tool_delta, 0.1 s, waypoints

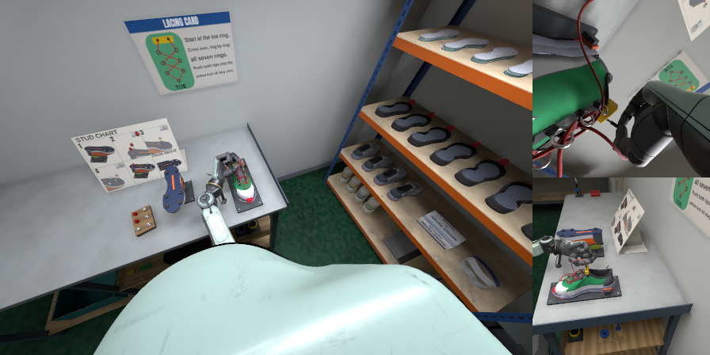R -133 643 585, 80 -11 59, -60 -4 80, 0, tips 22 48 129, 25 63 131, 8 54 76, -13 52 68. Base. Camera 822, 0 81 59, 100 0 0

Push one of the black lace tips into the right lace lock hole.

R504500500500502500500t501507496i501495497m500499501r500500501 B500500500
